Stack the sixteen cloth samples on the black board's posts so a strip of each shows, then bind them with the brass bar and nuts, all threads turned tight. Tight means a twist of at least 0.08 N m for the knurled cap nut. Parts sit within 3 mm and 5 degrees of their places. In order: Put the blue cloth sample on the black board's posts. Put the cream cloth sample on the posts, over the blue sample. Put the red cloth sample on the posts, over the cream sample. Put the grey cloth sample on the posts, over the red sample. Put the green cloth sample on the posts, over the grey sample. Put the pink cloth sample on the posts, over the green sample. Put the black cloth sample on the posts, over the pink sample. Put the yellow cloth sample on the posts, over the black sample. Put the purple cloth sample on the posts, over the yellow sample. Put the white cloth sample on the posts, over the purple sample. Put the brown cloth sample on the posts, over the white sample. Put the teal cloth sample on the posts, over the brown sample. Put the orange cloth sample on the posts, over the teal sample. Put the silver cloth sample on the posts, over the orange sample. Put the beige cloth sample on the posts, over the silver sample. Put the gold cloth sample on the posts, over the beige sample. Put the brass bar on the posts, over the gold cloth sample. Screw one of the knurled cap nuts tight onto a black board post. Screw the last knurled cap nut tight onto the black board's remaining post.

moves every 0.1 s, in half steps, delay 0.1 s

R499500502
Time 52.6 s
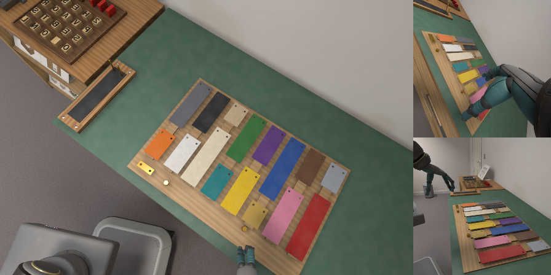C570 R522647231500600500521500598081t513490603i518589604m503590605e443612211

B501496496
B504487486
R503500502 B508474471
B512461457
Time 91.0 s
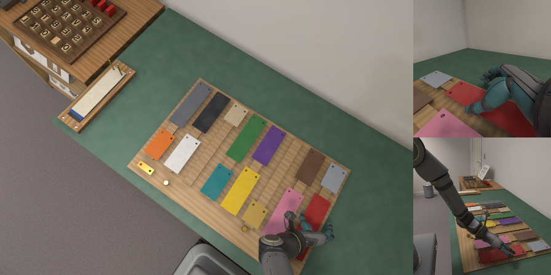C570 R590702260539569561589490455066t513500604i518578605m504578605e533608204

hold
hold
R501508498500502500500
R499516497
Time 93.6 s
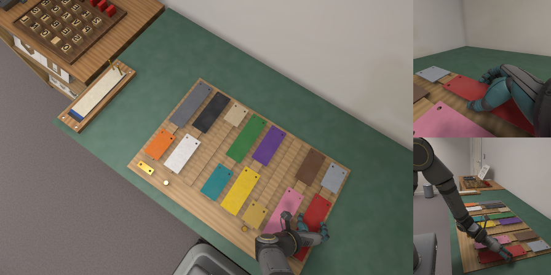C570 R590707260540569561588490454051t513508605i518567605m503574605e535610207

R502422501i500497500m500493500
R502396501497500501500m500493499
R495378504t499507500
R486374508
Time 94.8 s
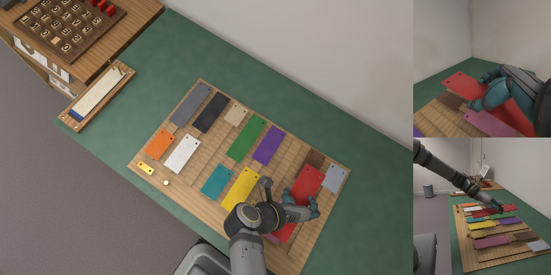C570 R564667275539572558588489454049t513508605i518565605m503574605e522603188

R391488569497500501500
R390488568496500502500
R390488568
R391490569
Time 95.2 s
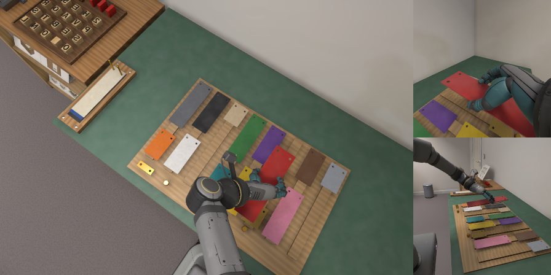C570 R542665289539573556587489453049t513508605i518565605m503574605e522607204

R391490569499500502500
R391494569
R393508566499498502500t498507499m501493499
R401530561499500502500
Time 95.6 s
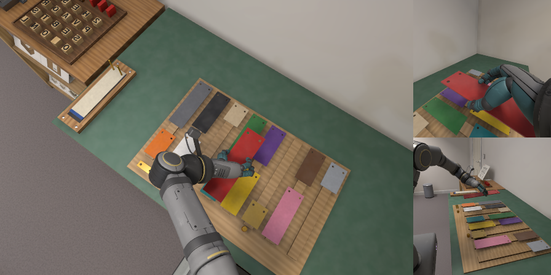C570 R525664299539574555587489453049t513508605i518564605m503574605e518613215

R420564549499500502500
R445592536497500501500
R471600520
R490590508
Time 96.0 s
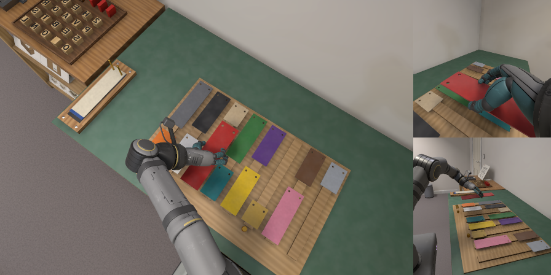C570 R511676308539575553587489452049t511508604i518564605m503574605e511625228

R499558502
hold
Rt501508500
R501500498
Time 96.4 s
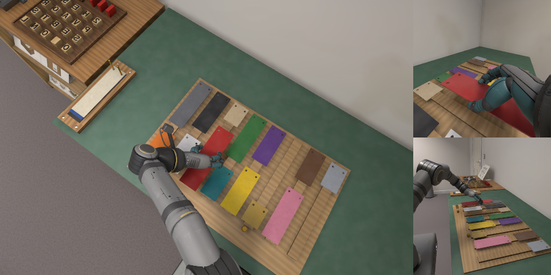C570 R511686309539575554587489453049t511508604i518564605m503574605e509630232

hold
hold
B500505500
B500513500
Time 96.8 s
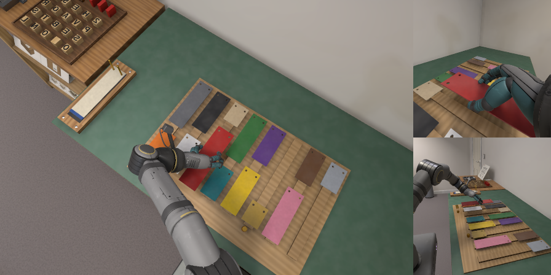C570 R510686309538575554587489453049t512508605i518564605m503574605e509630232

B500524499
B500534499
B500543499
B500551499
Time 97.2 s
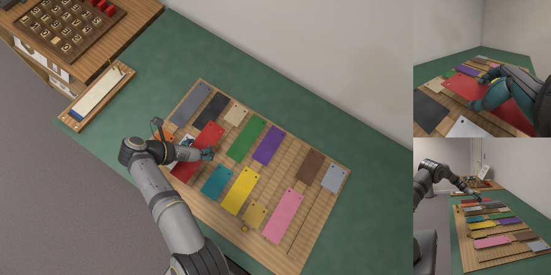C570 R500686316539575554587489453049t512508605i518564605m503574605e498630240

B500558499
B500564499
B500568499
B500570498
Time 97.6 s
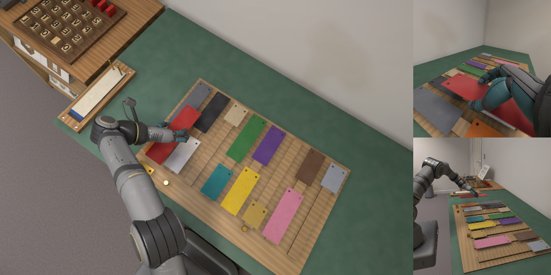C570 R479686331539575553587489452049t512508605i518564605m503574605e478630255

B500571498
B500572499
B500570499
B501567498
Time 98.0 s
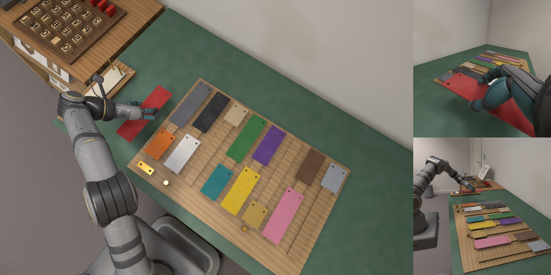C570 R456686349539575553587489452049t512508605i518564605m503574605e454630272

B501561498
B500555499
B500548499
B500540499
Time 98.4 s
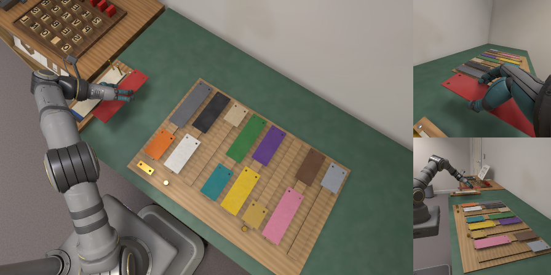C570 R440686361539575553587489452049t512508605i518564605m503574605e439630283

B500531500
B500521500
R504498498 B500510500
hold
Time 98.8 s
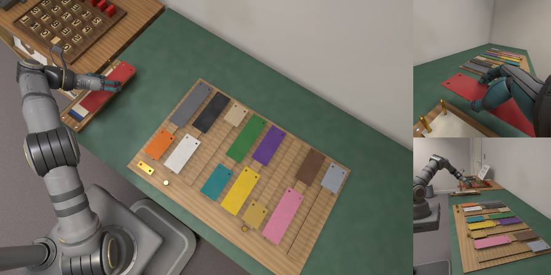C570 R430686369539575553587489452049t512508605i518564605m503574605e428630291

hold
hold
hold
hold
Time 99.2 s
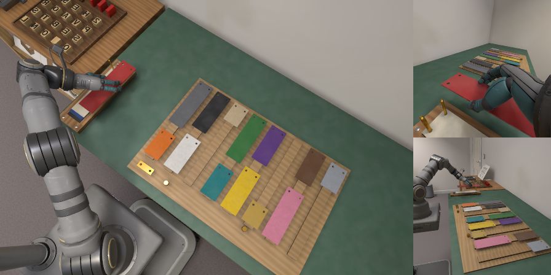C570 R430686368539575553587489452049t512508605i518564605m503574605e428630291

hold
R479500511
R456502525499500502500
R437504536499498502500
R436506538t501508500i499499500
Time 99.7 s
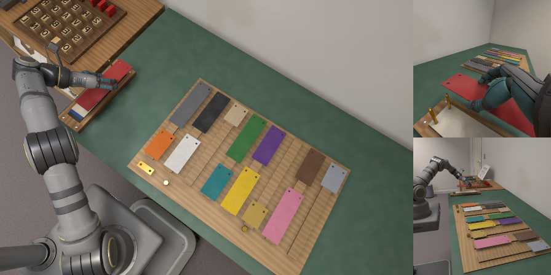C570 R424686372539576552587489452049t512508605i518564605m503574605e424636294

R449506529501498503500
R467508519
R485510509
R495512504
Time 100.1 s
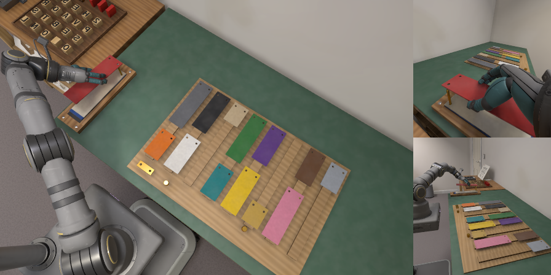C570 R417687376538576553587490452049t513508605i517564605m503574605e418644296

R499508502
hold
hold
hold
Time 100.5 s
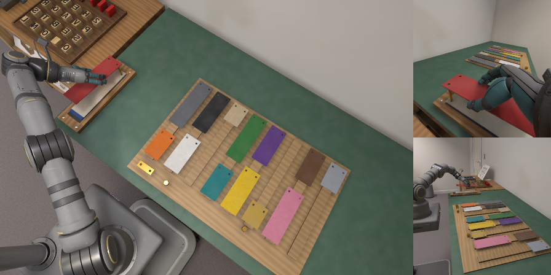C570 R416689376538576553587490452049t513508605i517564605m503574605e417647297

R503504499
R503508499
R504512498
R503510499t499507499
R503508499
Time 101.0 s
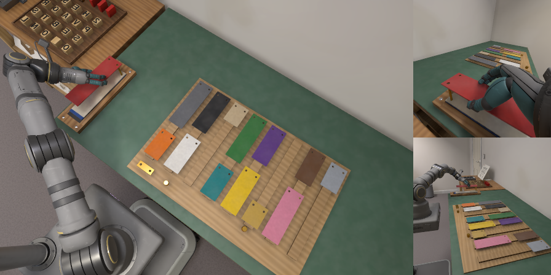C570 R416691376538576553587490452049t513508605i517564605m503574605e417647297

hold
hold
R500500500
R501500498
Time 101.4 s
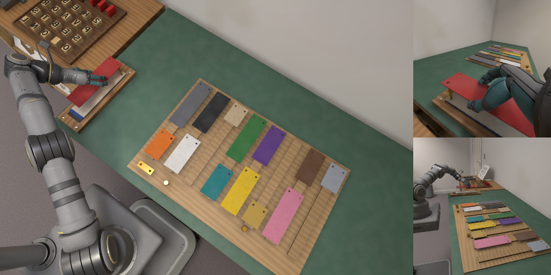C570 R417691376538576553587490452049t513508604i517564605m503574605e417647297

R502502497
hold
R504500498
R503500499
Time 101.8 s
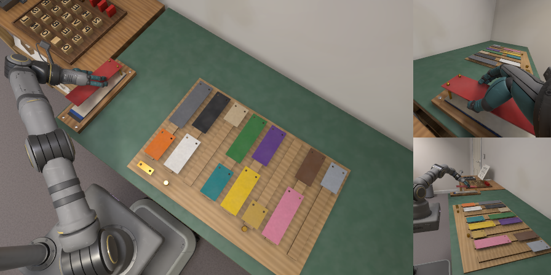C570 R416692376538576553587490452049t513508604i517564605m503574605e417647297

R502502501
hold
hold
hold
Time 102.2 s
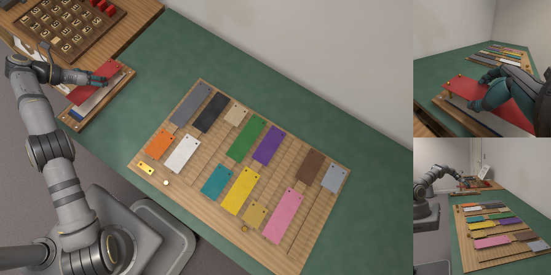C570 R416692376538576553587490452049t513508604i517564605m503574605e417647297

R503514499498500499500
R503528499
R503544499
R503550499
R501546498
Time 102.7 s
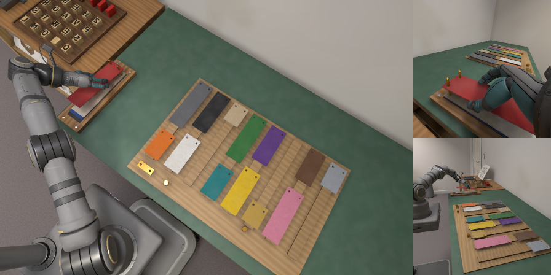C570 R417696376538576552587489452049t513508604i517564605m503574605e417650298

R501538498
R501522498
hold
hold
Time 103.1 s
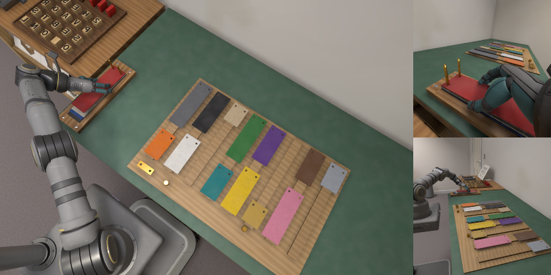C570 R416704376538576552587489452049t513508604i517564605m503574605e416653298

hold
Rt499506500m501495500
Rt500502500m500498500
Rt500499500i500501500m500501500
Rt500499500i500502500m500501500
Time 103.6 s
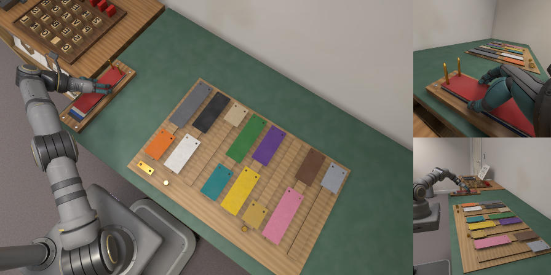C570 R416704376538576552587489452050t513507604i517564605m503574606e416653298

Rt500498500i500503500m500502500
Rt500497500i500503500m500502500
Rt500495500i500507500m500505500
R503500499t500495500i500512500m500505500
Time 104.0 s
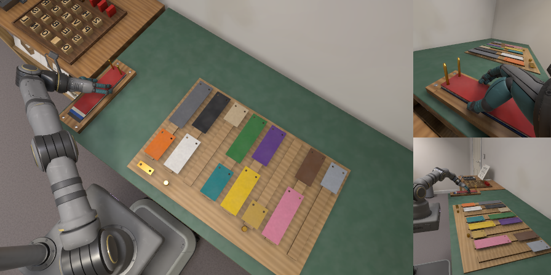C570 R416704376538576552587489452054t512505604i517566605m503576606e416653298

Rm500502500
Rm500499499
R503496499
R504478498m500498500
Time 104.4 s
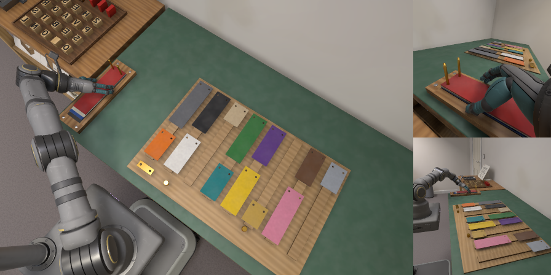C570 R417704376538576552587489452066t512501604i517578606m503579605e416653299

R511460497
R542448493503498499500
R577450489
R607464484504498498500
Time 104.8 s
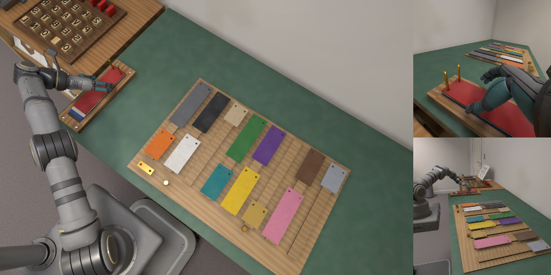C570 R420698376538576553588489453065t512500604i517578606m503578605e421644297

R622482482504500498500
R628496480504500498500
R629502479503500499500
R629504479503500499500
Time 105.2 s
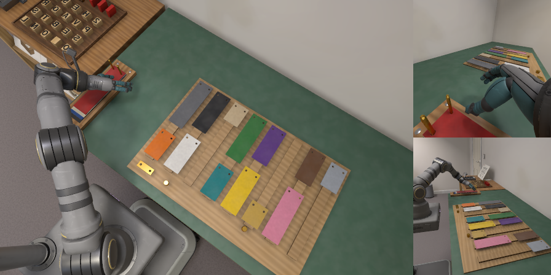C570 R438695373538574555588489453065t512500604i517578606m503578605e431634294

R629504479504500498500
R629506479504500498500
R629506479504500498500
R629506479
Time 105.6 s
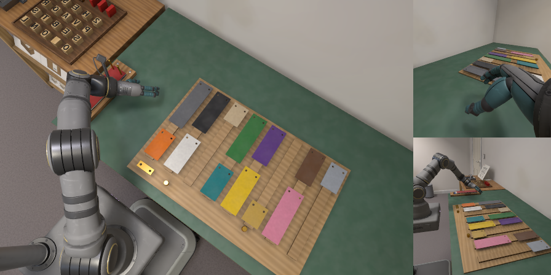C570 R461695370539572557588489454065t512500604i517578606m503578605e441626290

R629506479504500498500
R628508480504498498500
R620512481504498498500
R598522483
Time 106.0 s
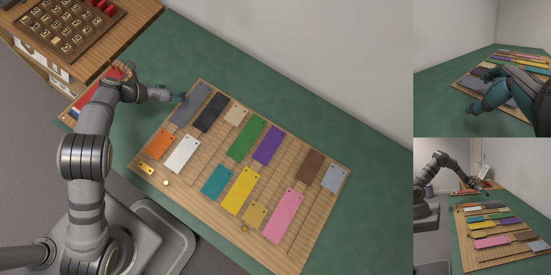C570 R486697366540570559588489454065t512500604i517578606m503578605e451622285

R570530487503500499500
R538524493
R517512496
hold
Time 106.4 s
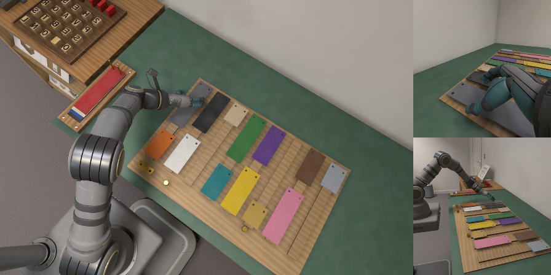C570 R497701364540569560588489454065t512500604i517578606m503578605e453624286

hold
hold
R502510501
R502522501
R503528499
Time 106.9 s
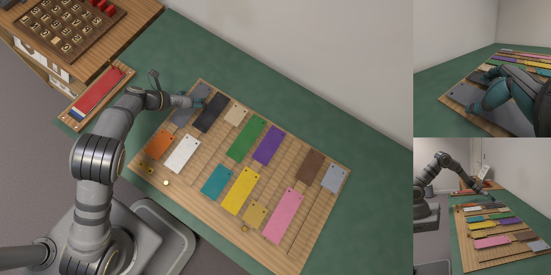C570 R497702364540569560588489454065t512500604i517578606m503578605e454625286

R501524498503500499500
R501520498
R500514500
hold
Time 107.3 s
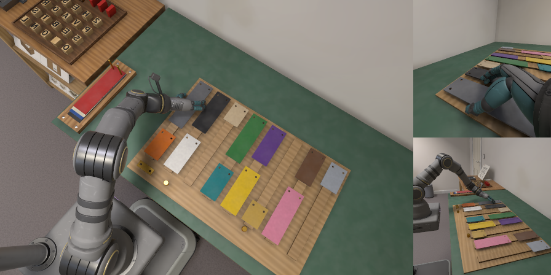C570 R497707364540568561588489454065t512500604i517578606m503578605e454627288

hold
R503500499
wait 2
Rt500507500i501495500m500495500
Rt500512500i501490500m500489500
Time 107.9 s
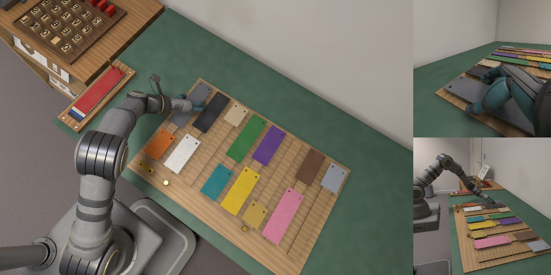C570 R498708364540568561588490454065t512500604i517578606m503577606e454627288

Rt500513500i500489500m500488500
Rt501500500i500489500m500495500
Rt500503500i500501500m500499499
Rt500508500i500501500m500498499
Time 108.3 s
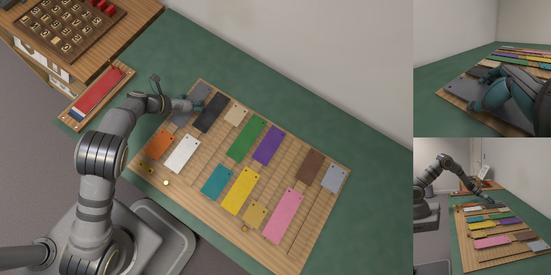C570 R498708364540568561588489454051t513505604i518565606m503572606e454627288

R501488498t500510500
R501464498t500510500i500498500m501495500
R501430498499500502500t499507500m501493500
R500398500m501492499
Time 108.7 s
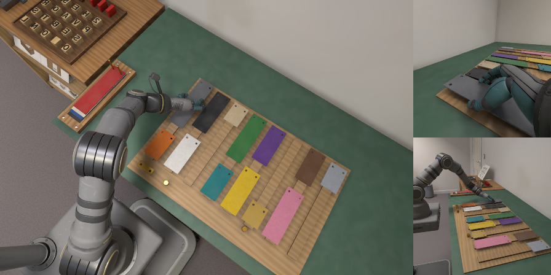C570 R498704364540568561588490454050t513509605i518567606m503575606e454626288

R496376500496500502500m500491499
R487366499m500492499
R464372497496502502500
R435384495
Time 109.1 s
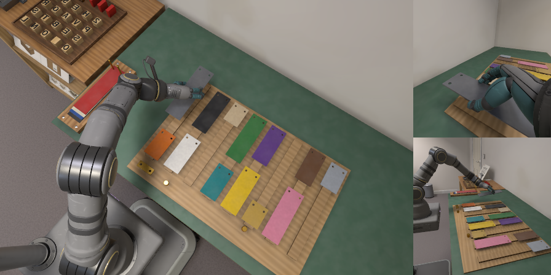C570 R495680364539570560588490454050t513508605i518566606m503574606e451615277

R404410495496500502500
R385436492494500501500
R373460492
R366472492497502501500
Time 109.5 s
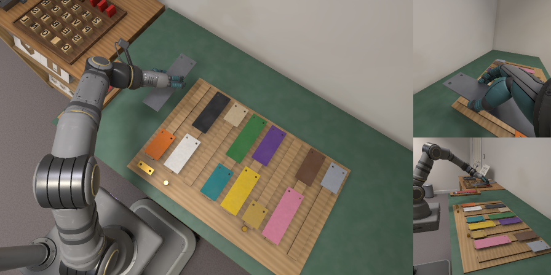C570 R476667362539572558588490454050t513508605i518566606m503574606e445612273

R363482493497502501500
R362492494496502502500
R365508501
R372530510496500502500
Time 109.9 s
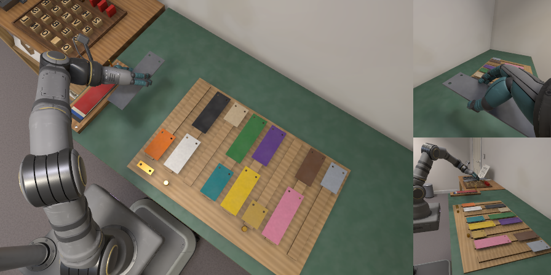C570 R455665361539573556588489453050t513508605i518566606m503574606e441613275

R384556520496500502500
R402582529496500502500
R424592531
R447586528497500501500
